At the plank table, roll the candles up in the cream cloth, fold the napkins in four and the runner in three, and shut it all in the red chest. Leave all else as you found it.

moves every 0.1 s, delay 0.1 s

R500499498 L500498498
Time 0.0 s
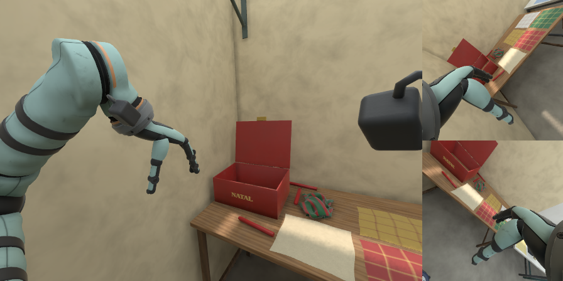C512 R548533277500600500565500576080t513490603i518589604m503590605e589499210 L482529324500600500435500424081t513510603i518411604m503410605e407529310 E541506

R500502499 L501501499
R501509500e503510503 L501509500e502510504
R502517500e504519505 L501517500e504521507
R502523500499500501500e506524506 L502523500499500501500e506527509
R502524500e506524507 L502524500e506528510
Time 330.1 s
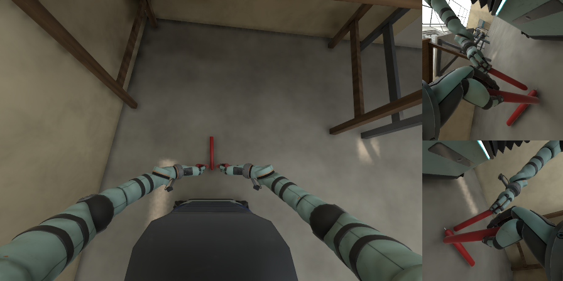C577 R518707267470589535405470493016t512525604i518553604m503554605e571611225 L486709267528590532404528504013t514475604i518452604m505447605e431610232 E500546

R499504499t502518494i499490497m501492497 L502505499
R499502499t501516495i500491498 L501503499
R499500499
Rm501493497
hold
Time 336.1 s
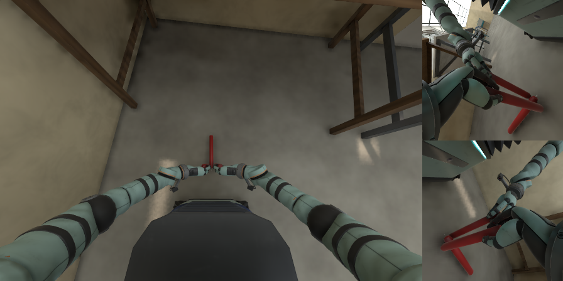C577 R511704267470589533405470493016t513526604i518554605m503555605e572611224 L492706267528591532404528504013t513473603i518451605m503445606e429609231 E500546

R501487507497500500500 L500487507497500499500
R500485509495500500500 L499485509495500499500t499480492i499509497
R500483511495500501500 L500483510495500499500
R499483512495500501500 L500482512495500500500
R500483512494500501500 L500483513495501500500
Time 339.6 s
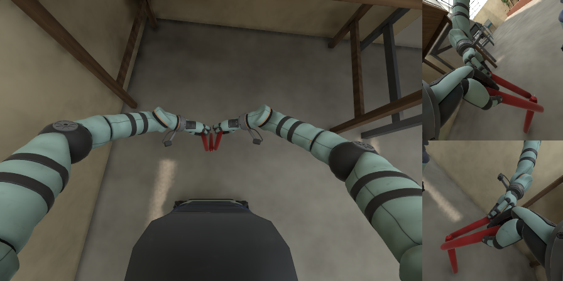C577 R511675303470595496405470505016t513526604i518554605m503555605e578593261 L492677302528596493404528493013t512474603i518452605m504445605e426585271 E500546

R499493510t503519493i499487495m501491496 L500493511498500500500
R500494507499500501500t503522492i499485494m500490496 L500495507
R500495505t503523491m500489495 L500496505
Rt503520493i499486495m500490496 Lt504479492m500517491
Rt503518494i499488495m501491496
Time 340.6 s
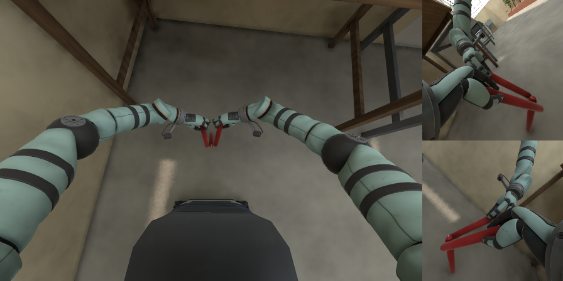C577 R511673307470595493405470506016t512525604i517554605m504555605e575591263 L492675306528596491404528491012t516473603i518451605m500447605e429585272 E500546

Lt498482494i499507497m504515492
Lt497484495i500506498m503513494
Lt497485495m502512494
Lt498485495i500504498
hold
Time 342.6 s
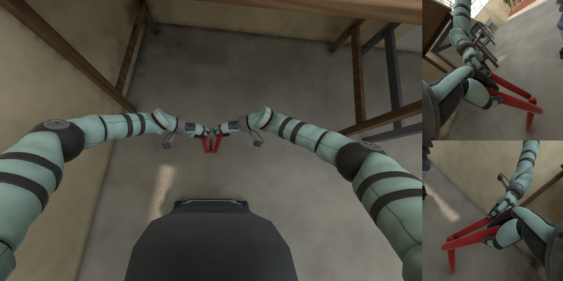C577 R511673297470595494405470506017t512525604i517554605m504555605e584592259 L492675295528596492404528491014t512475604i517451605m502446606e420584270 E500546

R500498484 L500499485 B515500500
R500497484 L500498483 B515500501
R500498483 L500497483 B516500501
R499498483 L500497484 B516500500
R500498484 L501498483 B516500500
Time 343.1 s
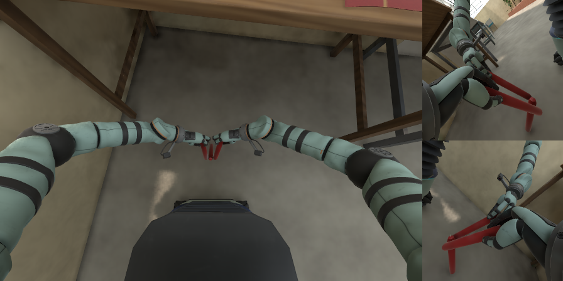C577 R511673288470595494405470506016t512525604i517554605m504555605e589593255 L492675286528596492404528491014t512475604i517451605m502446606e415585267 E500546

R500498483499500500500 L500498483 B516500500
R500498483 L500498484 B516500500
R500498484 L500498484 B516500500
R499498484 L500498484 B516500500
R500498484t503516495i500490496m500493497 L500498485 B515500500
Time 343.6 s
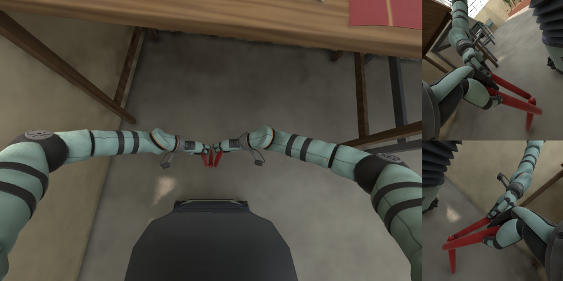C577 R511673279470595493405471506016t512525604i517554605m504555605e593593252 L492675277528596492404528491014t512475604i517451605m502446606e411586264 E500546

R500498485 L500498486 B514500500
R500498486 L500498486 B513500500
R500498487 L501498487 B512500500
R500498488 L500498488t500488496 B511500500
R499497489 L500498489 B510500500
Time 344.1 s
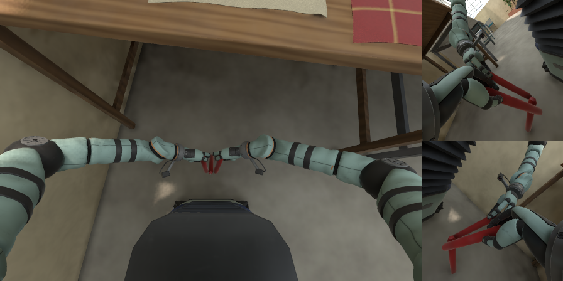C577 R511673271470595493405470506016t513525604i518553604m504555605e596592249 L492675270528596491404528491014t512475604i517451605m502446606e408587261 E500546

R499497491 L500498491 B509500500
R500498492 L500498492 B508500500
R500498493 L500498493 B507500500
R499498494 L500498495 B505500500
R499498496 L500498496 B504500500
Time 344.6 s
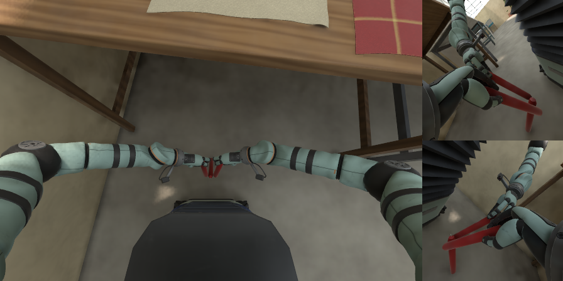C577 R511673267470595493405471506016t513525604i518553604m504555605e597592248 L491675266528596491404528491014t512475604i517451605m502446606e407587259 E500546

L500498497
R500498499
hold
hold
hold
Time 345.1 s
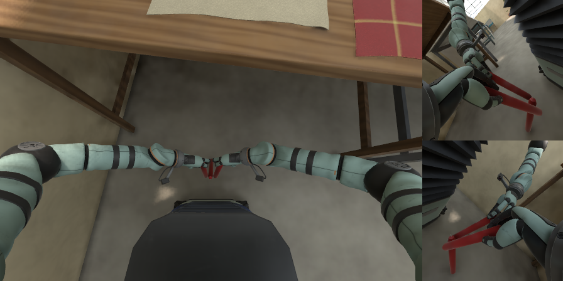C577 R511673267470595493405470506016t513525604i518553604m504555605e597592248 L491675266528595491404528491014t512475604i517451605m502446606e407588259 E500546

R500498502 L500498502
R500497505499500500500 L500497504499500500500
R500496508497500500500 L500496507497500500500
R500496511496500501500 L501496510496500500500
R500496514496500501500 L501496514496500500500
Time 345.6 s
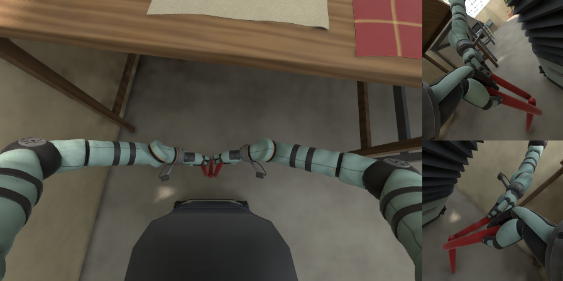C577 R511673271470595489405470507016t513525604i518553604m504555605e596592250 L492674269528595488404527491014t512475604i517451605m502446606e409586263 E500546

R501496516495500500500t503518494m500492497 L501495516496500500500t499488497
R501497518495500500500t503516495i499490497 L501496517495500500500
R500497518495500501500 L501497517495500500500
R500497517495501501500t503519494i499488496 L501497517495499500500
R501498518496501500500t503521492i499487495m501491496 L501497517495499500500
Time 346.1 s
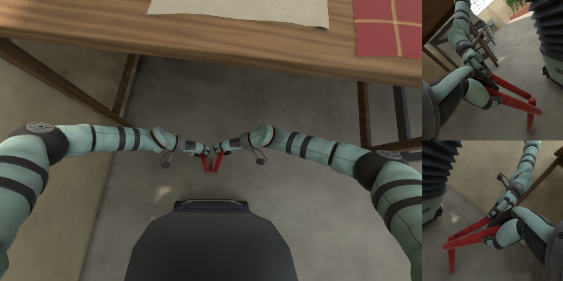C577 R511672280469593480405471510016t513525604i518554605m503555605e591592255 L492673278528594479404525488014t511475604i517451605m502446606e415582269 E500546

R501499518495500500500t503523491i499485494 L501497517495500500500
R501498517495500501500m501490496 L500498517495500500500
R500499515496500500500 L500499515496500500500
R500499513497500500500 L501499512497500500500
R501499509498500500500 L501499509498500500500
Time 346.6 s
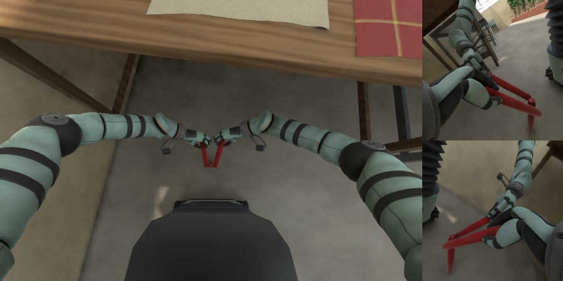C577 R512673289469591472405471512016t514526604i517554604m504555605e583592260 L492674287527592470404524486014t511475604i517451605m502446606e422582273 E500546

R500498505499500500500 L501498506
R500498502499501500500
Rt501519493i500487495m500491496 L500498500500499500500
Rt501515495i500490496m500493497
hold
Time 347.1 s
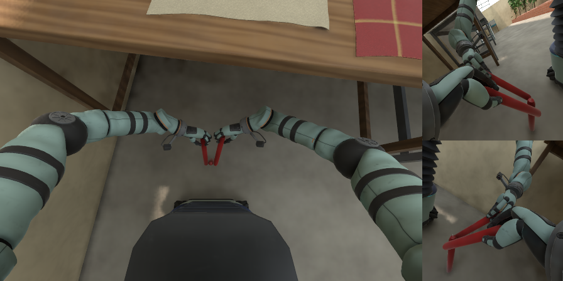C577 R512673291469590470405472513016t513526604i518553604m503555605e581591261 L493674288527591469404523485014t511475604i517451605m502446606e424582273 E500546

L500498499500500499500
Ri499490497
R500498500 L500498500
R500498501 L500498502t501487496
R500498503 L500498504499500500500
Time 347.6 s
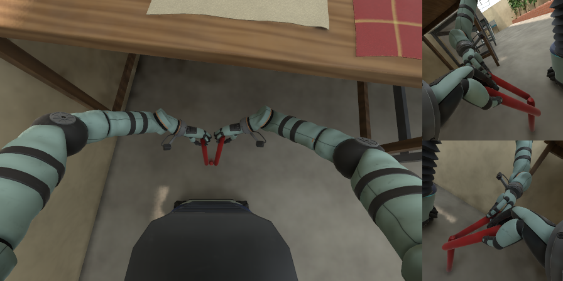C577 R512673291469590470405472513016t513526604i518554605m503555605e581591261 L493674289527591469404524485014t511475604i517451605m502446606e424582273 E500546

R501498505499500500500 L500498505
R501499507 L500499506499500500500
R501499508499500500500 L499499507
R502499508t501517495i499489496m501492497 L499498508499500500500
R502499508499500500500t501515495 L500499508
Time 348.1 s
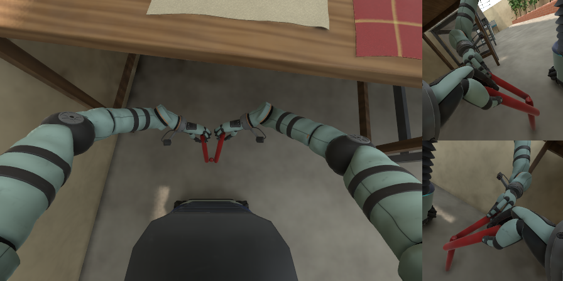C577 R513674295469590469405472514016t513525604i518554605m503555605e576591263 L492674293527590467404523485014t511475604i517451605m502446605e429583274 E500546

R501498508 L500499508499499500500
R501498507499500500500t502517495 L500498507
R501498506499500500500t501516495i499490497 L499498506499500500500
R501498505499500500500 L500498505
R501497503 L500498504
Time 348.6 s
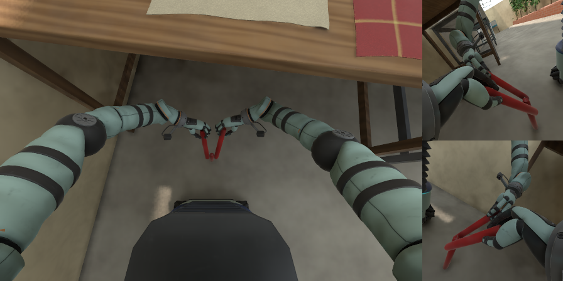C577 R514674300469589466405472514016t513525604i518553605m503555605e567591266 L492675297527590465404523484014t512475604i517451605m502446605e434584273 E500546

R500497501 L500498502
R500497500
L500497499
hold
hold
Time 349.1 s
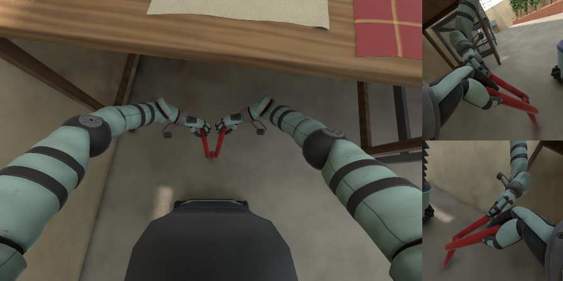C577 R514674301469589466405472514016t512525604i518553605m503555605e564591266 L492675298527590465404523484014t512475604i517451605m502446605e435585273 E500546

hold
hold
R501495497
R501495496
hold
L499497498499500500500
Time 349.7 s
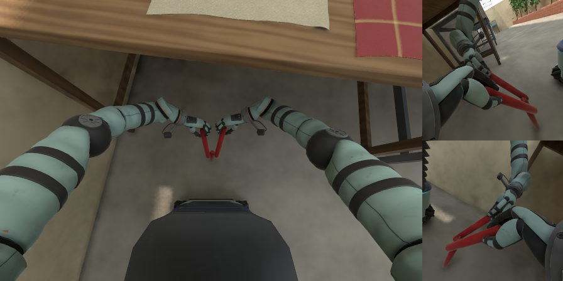C577 R514674300469589466405472514016t512525604i518553605m503555605e566591266 L492675298527590465404523484014t512475604i517451605m502446605e435585273 E500546

hold
hold
R500496497 L500496497
R500496496 L499496496
R500497495 L498497496
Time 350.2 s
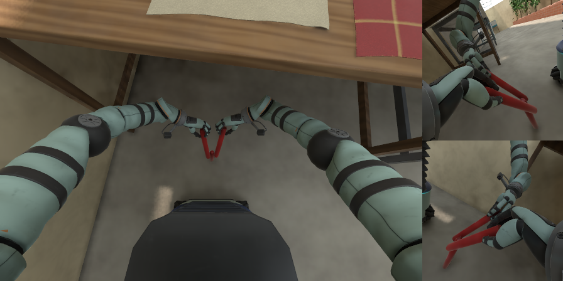C577 R514674300469589466405472514016t512525604i518553605m503555605e567591266 L492675298527589464404523484014t512475604i517451605m502446605e434584273 E500546

R500497495 L498497496
R500496495 L498497496
R500496495 L499497496
R500497496 L499498496
R500497496 L498498496
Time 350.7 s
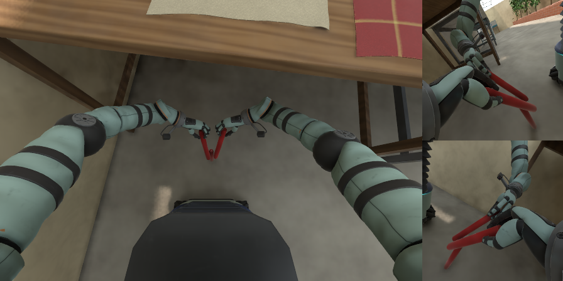C577 R514674299469589466405472514016t512525604i518553605m503554605e570591265 L491675296527589464404523484014t512475604i517451605m502446605e432584273 E500546

R500497495 L498497496
R500497496 L498497497
L499497498
R500497498
L500497498
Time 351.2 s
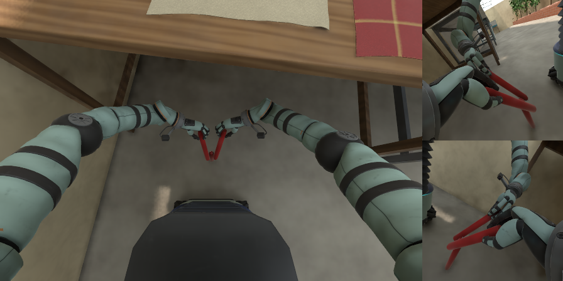C577 R514674297469589466405472514016t512525604i518553605m503554605e571591265 L491675295527589464404523484014t512475604i517451605m502446605e431584273 E500546

hold
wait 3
R500497499
hold
R500497499
hold
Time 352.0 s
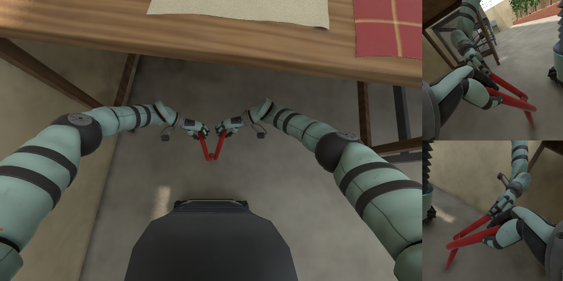C577 R514674298469589466405472514016t512525604i518553605m503554605e571591265 L491675295527589464404523484014t512475604i517451605m502446605e431583273 E500546

hold
L499498499
R502497498 L498498499
R503497498 L497497498
R503497498 L497497498
R504497498 L496497498
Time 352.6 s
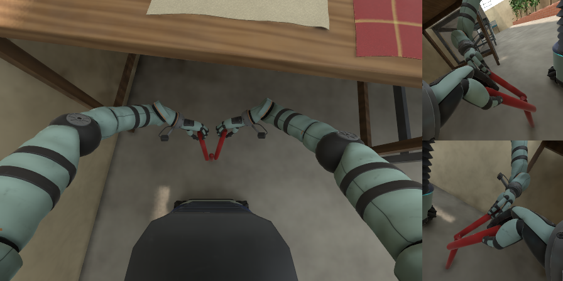C577 R515674297469589466405472514016t512525604i518553605m503554605e572591264 L490675295527589464404523484014t512475604i517451605m502446605e430583273 E500546

R505497499 L495497498
R505497499 L495498499
R505497498 L496498498
R505497497 L495497498
R505497498 L494497498
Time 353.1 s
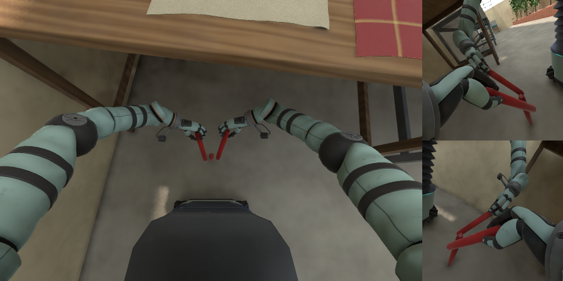C577 R517674297469589466405472514016t512525604i518553605m503554605e574591264 L487675295527589464404523484014t512475604i517451605m502446605e428583273 E500546

R506497498 L493497498
R508497498 L493498498
R509497498 L492498498
R509497497 L490497498
R509497497 L490497498
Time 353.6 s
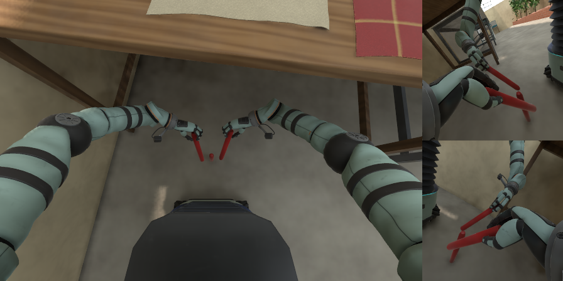C577 R522674297469589466405472514016t512525604i518553605m503554605e576591264 L482675294527589464404523484014t512475604i517451605m502446605e425582273 E500546

R509497498 L491497498
R507497498 L493498498
R505497498 L495498499
R503497499
hold
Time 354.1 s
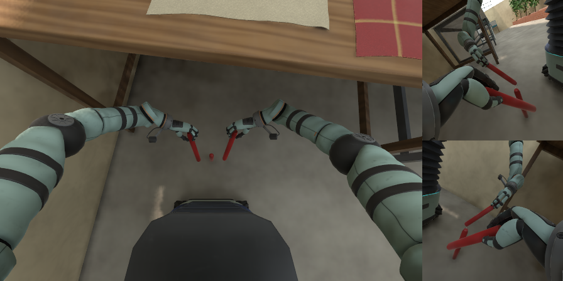C577 R525674297469589466405472514016t512525604i518553605m503554605e579590263 L479675294527589464404523484014t512475604i517451605m502446605e423582272 E500546

hold
R510494498 L491495498
R520492496501501499500 L483494497501500500500
R518492491504504497500 L483493493504498501500
R511493486507507495500 L485492489507495503500m502511496
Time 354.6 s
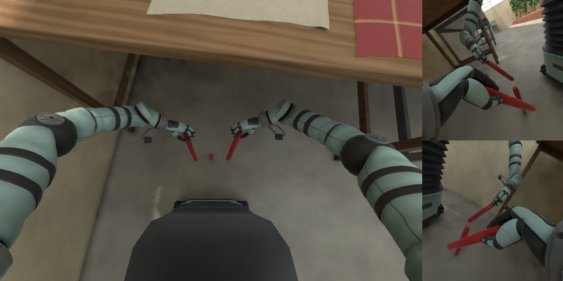C577 R531673295470591470405474516016t512525604i518553605m503554605e589588260 L474673293527591467404522483014t512475604i517451605m502446605e416579272 E500546

R506492483509508494500 L488492487509494504500
R505492482510508494500t503519494i499488495 L491493485509494504500
R505492483510508495500t503521493i499487495m501492497 L493493485509494504500
R504493483509509495500t503519494i499488496 L493494485509494504500
R504493483509508494500t502518494i500490496m501494498 L493494486509494504500
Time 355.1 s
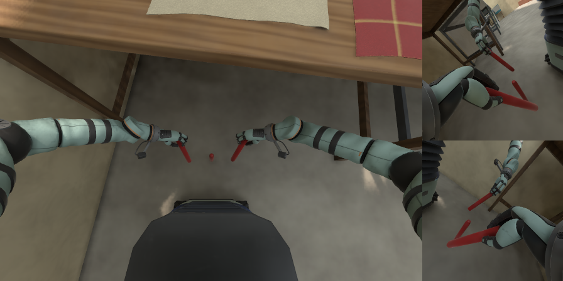C577 R534670287478597491406481527016t513525605i517553604m504554605e607582251 L468671286522597487405518475014t512475604i517451605m504446605e399574265 E500546

R503493483510508494500t502521493i500488496m500493498 L493493486510494504500
R501492483510508495500t502523491i499486494m500492497 L493493486510494504500
R502492482509508496500t502524491 L493494485510494504500
R505492483509509495500e491479526 L493495485510494504500
R506494484509508494500 L493495486509494504500
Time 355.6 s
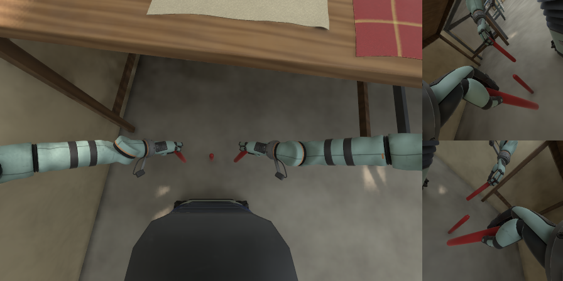C577 R537667278488599511409485540016t513525605i516553604m503554605e608569262 L464668279514599507407516467014t512475604i517451605m504446606e388576251 E500546

R504495487508506494500 L494495489507495503500
R502496491505504496500t501521492i501488496m501493497 L496496493505497502500
R501498496502502498500t500517495i501491497m501494498 L498497496503499501500
hold
Lt501486496
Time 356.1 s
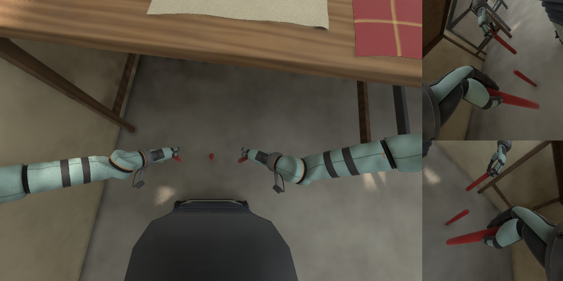C577 R538666274496598520411487545016t513525605i518553604m504554605e608569262 L462667276510598516408515464014t512475604i517451605m504446606e384578243 E500546

R500498500501500500500
hold
hold
hold
hold
R500499500 L501499500
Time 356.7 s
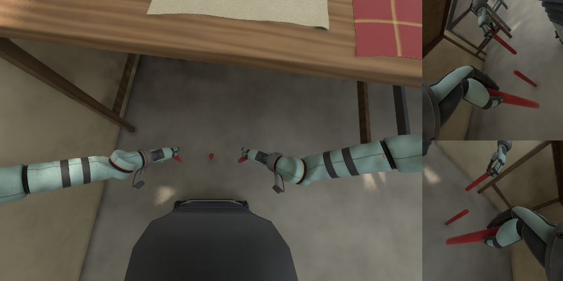C577 R538666274496598520411487545016t513525605i518553604m504554605e608569262 L462667276510598516408515464014t512475604i517451605m504446606e384578243 E500546

L501500501
R500499500
hold
hold
hold
R500495500e502499495 L500494500501499500500
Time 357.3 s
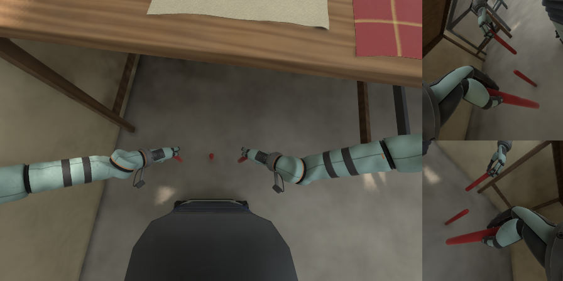C577 R538666275496598520411487545016t513525605i518553604m504554605e608569262 L462667276510598516408515464014t512475604i517451605m504446606e385578244 E500546

R500489501e506497485 L500489501e502493495
R500484500501500500500e506493478 L500484501501500500500e504487494
R500480500e504488476 L500480500e506482494
R500476500e502484476 L499477500e506477495
R500473500e502481478 L500474499e506474497
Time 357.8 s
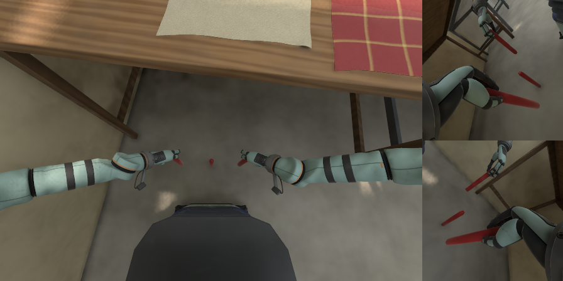C573 R538669282496598521411487544016t513525605i518553604m504554605e611575258 L462671284510598517408516464014t512476604i517451605m504446605e386582246 E500546

R500473499501500500500e500481481 L500473499e506473498
R500476499e498481483 L500475500501500500500e506474497
R500478500e496482485 L500478500e508476497
R500478500e495481487 L500479499e508476497
R500478499t501519493i499490497e495481488 L500478499e508476498
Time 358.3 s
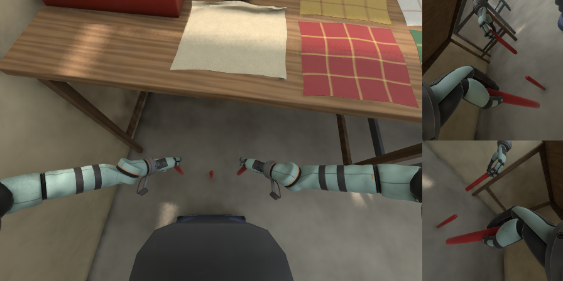C568 R538674293496597522411486544016t513525605i518553604m504554605e611582258 L462676294510598518408516464014t512476604i517451605m504446606e389586254 E500546

R500478499t501520492e495481488 L500477500e507476498
R500479499t501518494i499491497e495481489 L500479499e508477498
R500480499t501517495e494482490 L500481499e509478498
R500479499e494481491 L500479499e508477498
R500479499e494481491 L500479499e508477498
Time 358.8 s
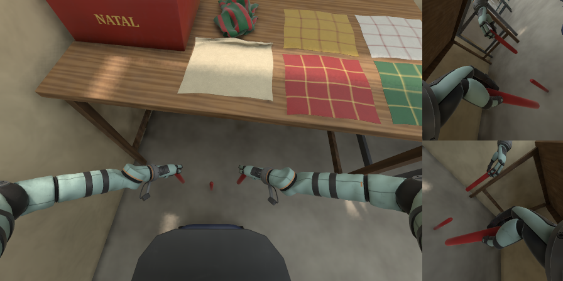C563 R539680302496597522411486544016t513525605i518553604m504555605e608588261 L462682303510598518408516464014t512476604i517451605m504446606e393590261 E500546

R500479499e494481492 L499479499t502486496m500511495e508477498
R500480499e493481493 L500480498e508478498
R500480499e493481493 L500480499e509477499
R500480499t501518493e493480493 L500480499500500500500e509477500
R500478498499500500500t501517494e494480494 L500478499e508476499
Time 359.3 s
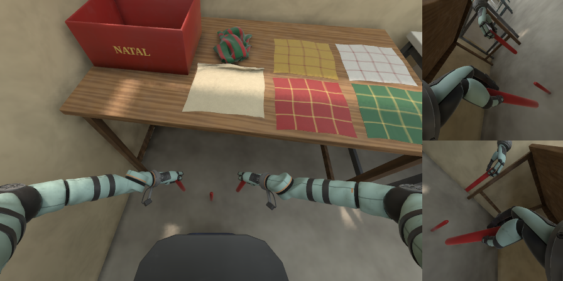C559 R538685310496597522411486544016t513525605i518553604m504555605e605593265 L462687312510598518408516464014t514475604i517451605m503447605e397593268 E500546

R500479499e494480494 L500479499e508478498
R500480499e493481495 L500480499e508478498
R500480498t501518494i499490497e494480496 L500480498499500501500e508478499
R500480498t501517494i499491497e494480496 L500480498t499486496e508478499
R500481499e493481495 L500480499e508479498
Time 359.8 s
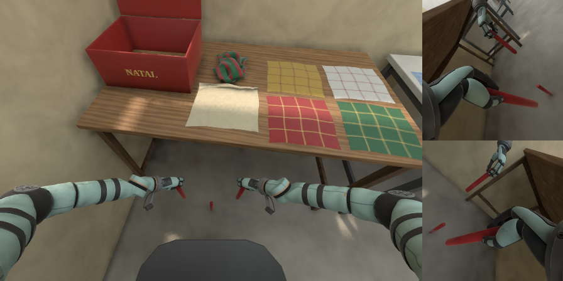C555 R539689317496598521411487544016t513525605i517553605m504555605e602596269 L462690319510598517408515464014t514475604i517451605m503447605e401595274 E500546

R500482498e492482495 L500482499e510481498
R500486498499500500500e491485495 L500487498e512484498
R500491499e493491497 L500491498e508490499
R500496499t501519493i500489496m501492497 L500496498499500500500e503496500
Rt500517494i500491497m501493497 Le501500501
